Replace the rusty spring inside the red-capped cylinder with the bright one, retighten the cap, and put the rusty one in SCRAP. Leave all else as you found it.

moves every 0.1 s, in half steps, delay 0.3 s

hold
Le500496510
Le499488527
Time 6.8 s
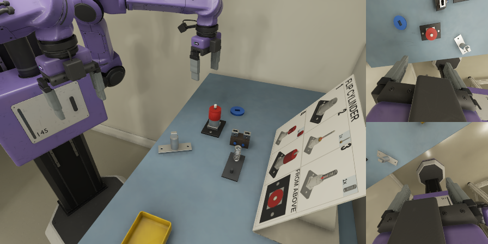C539 R432578359500600500431500427094e359543322 L512593427500600500431500427094e428534421

Le499484540
hold
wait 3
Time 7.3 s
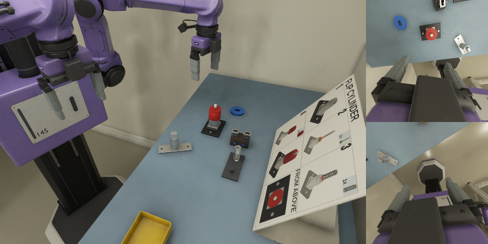C539 R432578359500600500431500427094e359543322 L512593427500600500431500427094e428532424

B501500502
B503500510
B508500523
L502500501 B513500538
L503502502 B517501551
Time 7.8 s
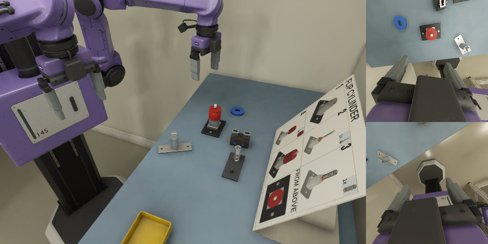C539 R433578359500600500432500427094e360543322 L512593427500600500432500427094e428531426

R504502501 B520501562
B523502571
L498500503 B526502576
R502500501 B527502580
B527502579
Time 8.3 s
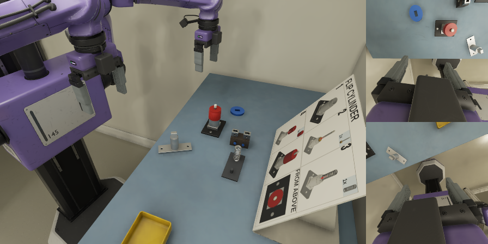C539 R447579366500600500444500417094e378543318 L514593446500600500444500417094e431531431

B527502579
B525502574
B523502567
B519501556
L500498500 B515501544
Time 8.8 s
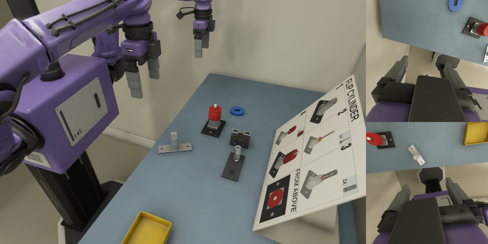C539 R470579383500600500470500405094e416543318 L511593479500600500469500405094e436531441

R497498498 L500498497 B511501531
L500498497 B506500518
hold
R498500496 L500498497
hold
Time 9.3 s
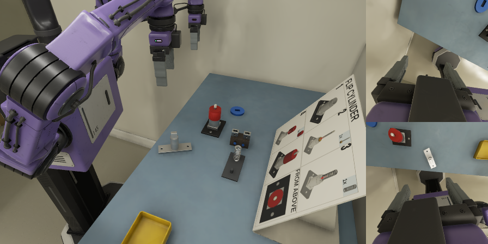C539 R481579396500600500486500401094e441543324 L506593497500600500486500401094e438531448

hold
R502500501
hold
hold
hold
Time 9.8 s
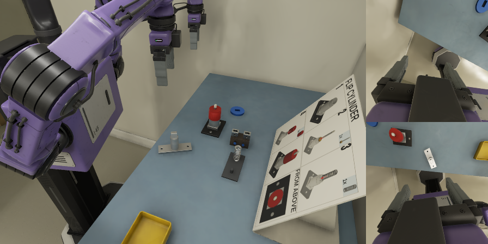C539 R481579396500600500486500401094e442543324 L506593497500600500486500401094e438531448

L505504484500518500500
L511510466500540500500
L520516437500574500500
L527518420500600500500e484496495
L528520408500620500500e484496498
L528520405500628500497e488498493
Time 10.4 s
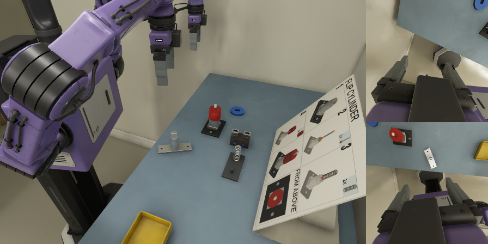C539 R481578396500600500486500401094e442543324 L507594495500600500477500403094e437531448

L525520406500632500500e491502488
L522518406498634499500e495504484
L520516409498636499500e498504483
L517516412497636500496e500502487
L516514417500634500500e502502491
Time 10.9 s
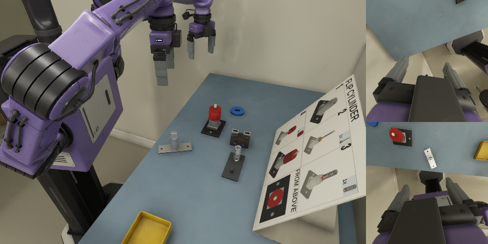C539 R481578396500600500486500401094e442543324 L512598477500600501411500454091e435531447

L514514420500634500500e503502500
L513512421500634500500e502500507
L511512423500634500496e505496519
L510512425497634500500e512490547
L510510425497634500500e516492558
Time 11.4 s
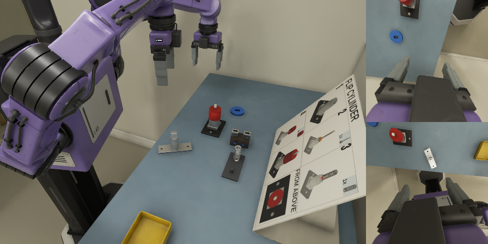C539 R481578396500600500486500401094e442543324 L516602457500600501414500551087e434531444

L509510426497636500500e526494571
L509510426498636499496e542504593
L509510426498634499500e564516617
L509512426498634499500e585536626
L511512430498630499500e597554613
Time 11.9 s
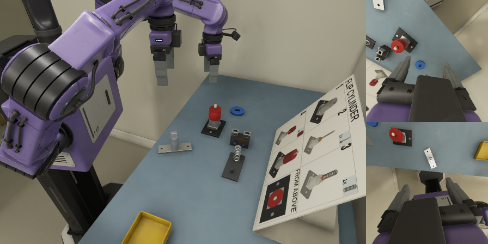C539 R481578396500600500486500401094e442543324 L518604441499600500499500600083e437530453

L508514433497626500496e607576597
L506518439499616502500e618606589
L504522445500606500500e629638579
L506526459498590499500e619654562
L508528476497570498500e592642541
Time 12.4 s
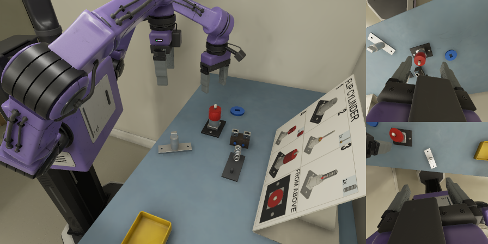C539 R481578396500600500486500401094e442543324 L520607425500600501584500554075e455538476

L506528489498546499500e559608522
L502520494500526500500e533568510
hold
hold
L497502498e504510501
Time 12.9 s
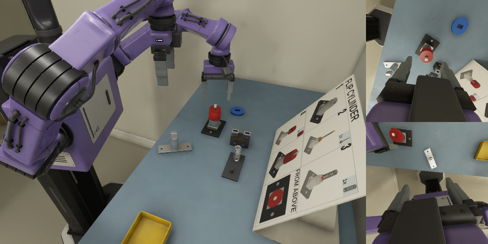C539 R481579396500600500486500401094e442543324 L521613417500600500600500492075e478567488

hold
L498500499
L500500500500500500500
hold
hold
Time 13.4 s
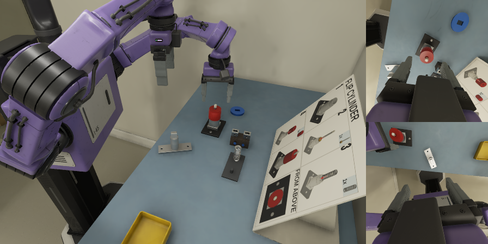C539 R481578396500600500486500401094e442543324 L521614417500600500599500487075e480572489

L498512499e505516504
L498528499500500500497e511534506
L498548499e515554509
L500560500500500500490e515560509
L500566500e513556510
L500566500500500500496
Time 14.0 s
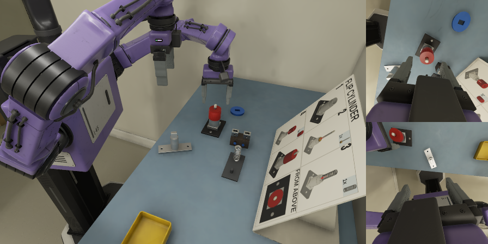C539 R481578396500600500486500401094e442543324 L521617416500600500599500487072e481574489

L498556499
L498542499
L500524500
L500512500
hold
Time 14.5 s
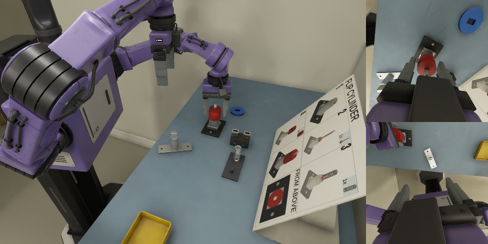C539 R481578396500600500486500401094e442543324 L521630416500600500599500487058e484585491

hold
hold
L500500500500500500460
L500500500500500500460
L500500500500500500460
L500500500500500500490
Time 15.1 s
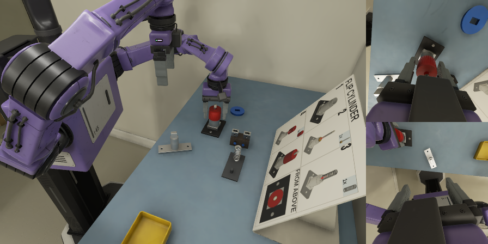C539 R481578396500600500486500401094e442543324 L521632416500600500599500487058e484587491

L500500500500500500490
L500500500500500500490
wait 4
L500500500500464500500
L500500500500424500500
L500498500500382500500e492466501
L500498500500362500500
L500498500500354500500
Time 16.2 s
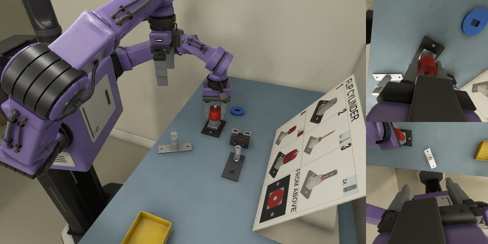C539 R481578396500600500486500401094e442543324 L521632416500600500600500496043e484586491

L500498500500352500500
L500498500500352500500e485452493
L500498500500352500500
L500498500500352500500e486456489
L500498500500352500500
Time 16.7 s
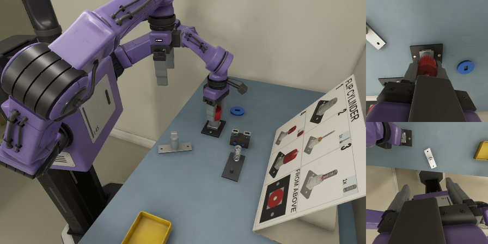C539 R481578396500600500486500401094e442543324 L521632416500600500554500584043e481577490

L500498500500352500500e482454484
L500496500500352500500
L500496500500352500500e479452479
L500496500500352500500
L500496500500352500500
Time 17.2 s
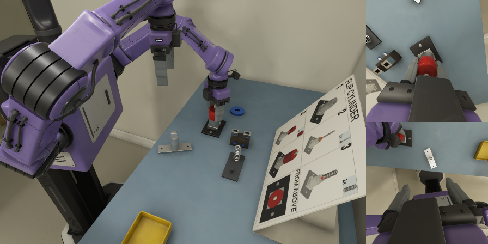C539 R481578396500600500486500401094e443543324 L521632416500600500448500586043e478567488

L500496500500350500500e473450466
L500496500500350500500
L500496500500352500500
L500496500500352500500e468452453
L500496500500352500500
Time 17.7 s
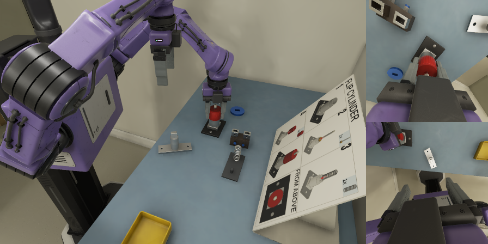C539 R481578396500600500486500401094e442543324 L521632416500600500400500491043e473555482

L500496500500352500500
L500494500500352500500e466462443
L500494500500352500500
L500494500500352500500
L500494500500352500500
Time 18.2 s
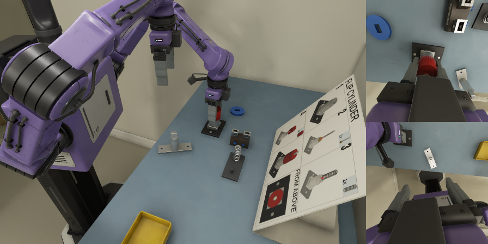C539 R481578396500600500486500401094e442543324 L521632416500600500465500406043e466545471

L500494500500352500500e464482435
L500494500500352500500
L500494500500354500500
L500494500500364500500
L500494500500382500500
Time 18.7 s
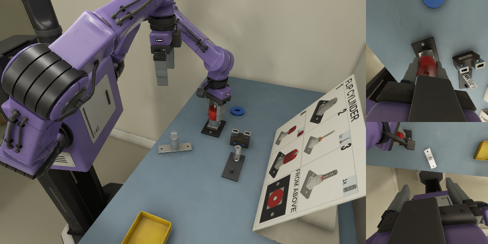C539 R481578396500600500486500401094e442543324 L521632416500600500569500428043e458539457

L500494500500422500500
hold
hold
hold
hold
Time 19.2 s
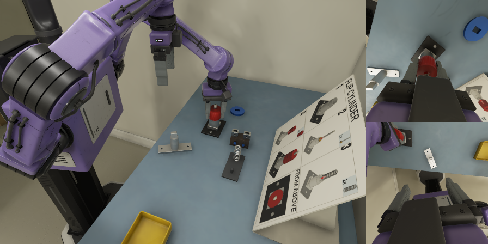C539 R481578396500600500486500401094e442543324 L521632416500600500600500506043e451538445

L500500500500500500500
hold
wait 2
L500496500500504500512
L500494500502506501500
L500494500502510501500
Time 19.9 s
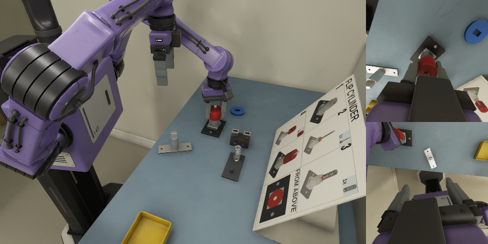C539 R481578396500600500486500401094e442543324 L521632416500600500600500508043e451538444

L500498500500516500500
L500500500500546500500
L500500500500578500500
L499500502500614500500
L500500500500632500500
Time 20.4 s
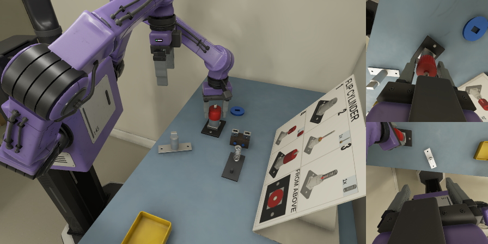C539 R481578396500600500486500401094e442543324 L521631416500600500600500501055e452538444

L500500500500644500500e533508568
L500502500500646500500
L500500500500646500500
L499502502500646500500e536526568
L498500499500646500500
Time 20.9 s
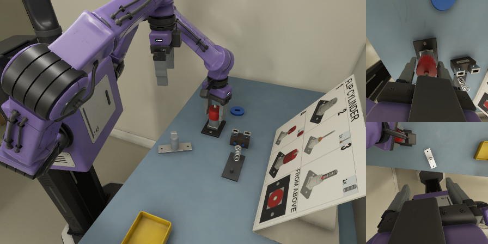C539 R481578396500600500486500401094e442543324 L521631416500600500563500423055e456539454

L500500500500646500500
L500500500500646500500e538538559
L500500500500646500500
L500500500500646500500
L500502500500646500500e532548547
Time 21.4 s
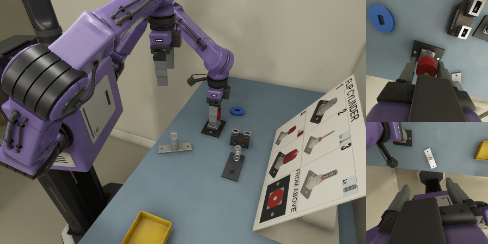C539 R481578396500600500486500401094e442543324 L521631416500600500459500409055e464544469

L500502500500646500500
L500502500500646500500
L500500500500646500500e529550535
L500500500500646500500
L500500500500646500500
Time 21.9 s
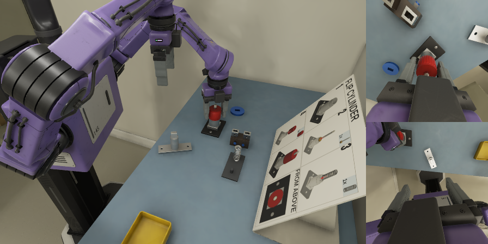C539 R481578396500600500486500401094e442543324 L521632416500600500400500496055e471554480

L500500500500646500500e522552524
L498500499500648500500
L500502500500648500500
L500502500500646500500e518550516
L500502500500646500500
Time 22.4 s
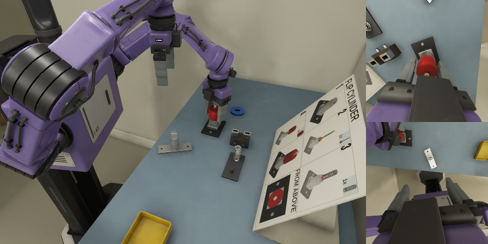C539 R481578396500600500486500401094e442543324 L521631416500600500452500587055e477564487

L500500500500646500500
L500500500500648500500e514548508
L500500500500646500500
L498502499500644500500
L500502500500634500500e512544501
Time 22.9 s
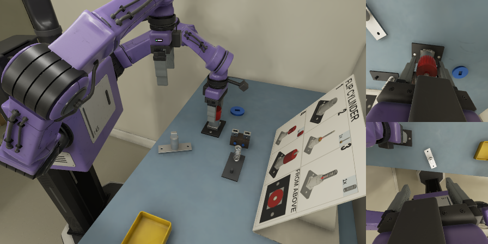C539 R481578396500600500486500401094e442543324 L521632416500600500557500582055e481575490

L500500500500616500500
L500500500499576502500
L500500500500538500500
hold
L498500499500502500500
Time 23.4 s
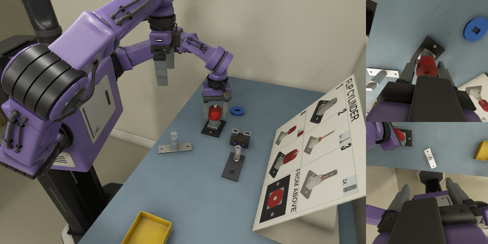C539 R481578396500600500486500401094e442543324 L521632416500600500600500496055e483585491

hold
L500500500500500500460
L500500500500500500460
L500500500500500500460
L500498500500498500490
L500498500500492500490
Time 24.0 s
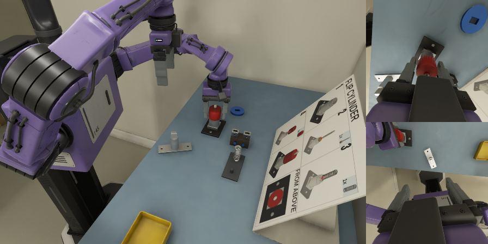C539 R481578396500600500486500401094e442543324 L521632416500600500599500486055e484586491

L500498500500462500490
L500498500500426500500e496480499
L500498500500388500500
L500498500500366500500
L500498500500356500500e488454496
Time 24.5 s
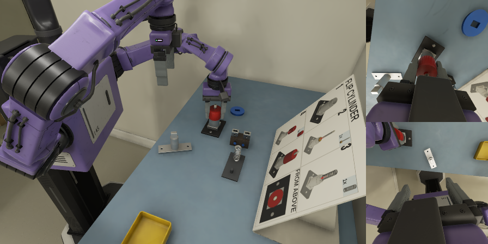C539 R481578396500600500486500401094e442543324 L521632416500600500600500498044e483585491

L500498500500352500500
L500498500500352500500
L500498500500352500500e485452491
L500496500500352500500
L500496500500352500500e483454487
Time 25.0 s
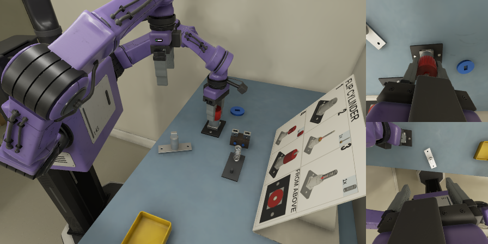C539 R481578396500600500486500401094e442543324 L521632416500600500554500584044e481577490

L500496500500352500500
L500496500500350500500e480452480
L500496500500350500500
L500496500500352500500
L500496500500352500500e475450470
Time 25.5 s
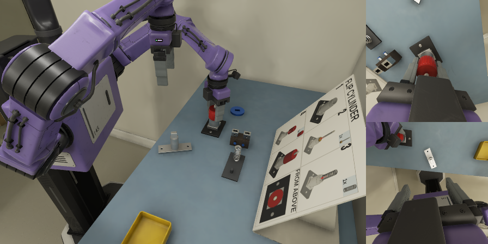C539 R481578396500600500486500401094e442543324 L521632416500600500449500586044e478566487

L500496500500352500500
L500496500500352500500
L500496500500352500500e470452457
L500496500500352500500
L500494500500352500500
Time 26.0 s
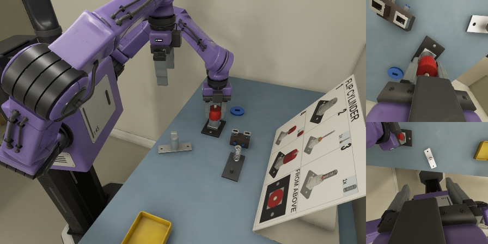C539 R481578396500600500486500401094e442543324 L521632416500600500400500491044e472555482

L500494500500352500500e464460445
L500494500500352500500
L500494500500352500500
L500494500500352500500e466472436
L500494500500352500500
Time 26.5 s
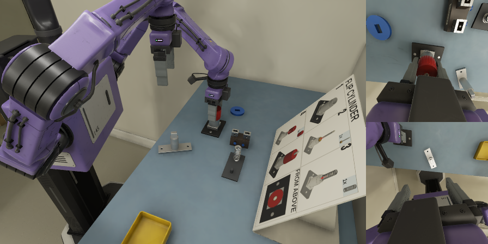C539 R481578396500600500486500401094e442543324 L521632416500600500465500406044e465545471

L500494500500352500500
L500494500500352500500
L500494500500354500500e467492434
L500494500500364500500
L500492500500382500500
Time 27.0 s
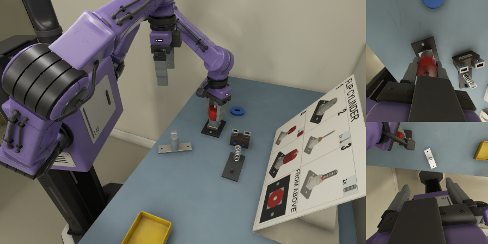C539 R481578396500600500486500401094e442543324 L521632416500600500569500428044e457539457

L500492500500422500500
hold
hold
hold
hold
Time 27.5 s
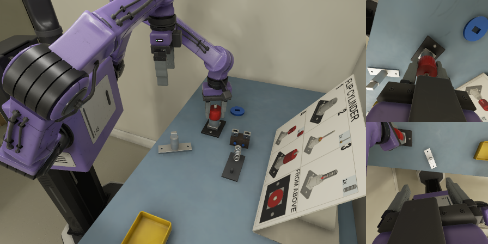C539 R481578396500600500486500401094e442543324 L521632416500600500600500506044e451538444

L498498499500500500500
hold
hold
hold
L500500500500500500500
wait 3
L500496500500504500511
L500494500500506500500
L500494500500510500500
L500496500500516500500
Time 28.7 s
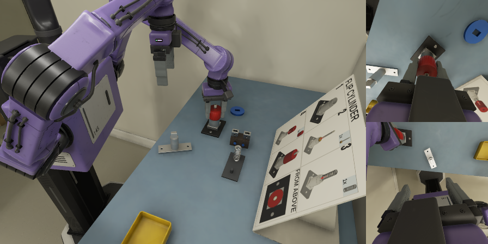C539 R481578396500600500486500401094e442543324 L521632416500600500600500508044e451538444

L500498500500544500500
L500500500500578500500
L500502500500614500500
L499502502500634500500
L500500500500644500500e533508568
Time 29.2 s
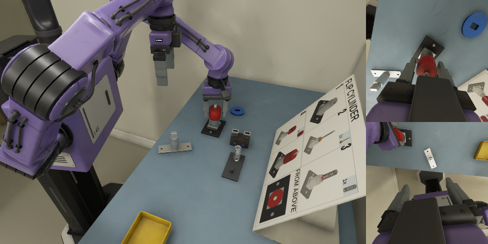C539 R481578396500600500486500401094e442543324 L521631416500600500600500491055e451538445

L500500500500646500500
L500500500500646500500
L500500500500646500500e536524568
L500500500500646500500
L500500500500646500500
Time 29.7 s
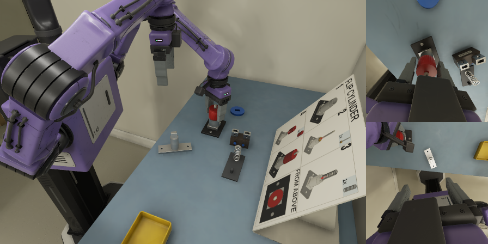C539 R481578396500600500486500401094e442543324 L521631416500600500545500410055e458539458

L500500500500646500500e535538560
L498500499500646500500
L500500500500646500500
L500502500500646500500e533546548
L500502500500646500500
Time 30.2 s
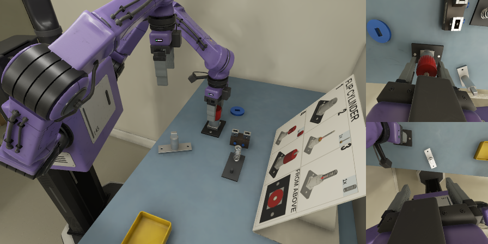C539 R481578396500600500486500401094e442543324 L521631416500600500440500420055e465545471

L500500500500646500500
L500500500500646500500e526552535
L500500500500646500500
L500502500500646500500
L500500500500646500500e523550525
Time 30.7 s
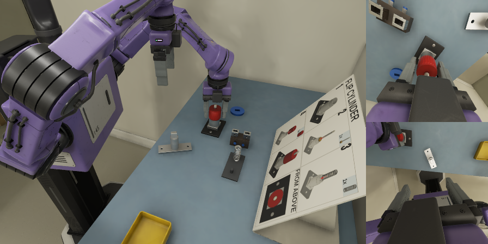C539 R481578396500600500486500401094e442543324 L521631416500600500402500518055e472555482

L500500500500646500500
L500500500500648500500
L500502500500648500500e518550516
L498502499500646500500
L498502499500646500500
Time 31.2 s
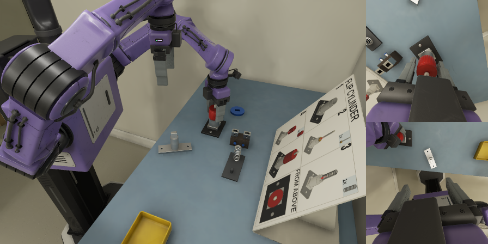C539 R481578396500600500486500401094e442543324 L521631416500600500472500596055e478566487

L500500500500646500500e514552511
L500500500500646500500
L500500500499644502500
L500502500499634502500
L500502500500618500500e509540502
